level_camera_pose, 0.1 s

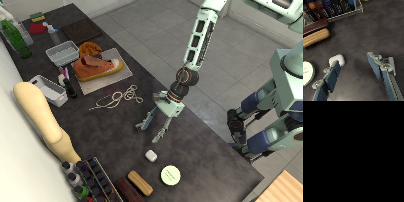R -33 768 429, -52 76 -39, -59 0 81, 67. Camera 1606, -3 79 61, 100 4 0
R492692357448576461441500581067

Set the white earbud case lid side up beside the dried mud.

R496693349453577456432501573067
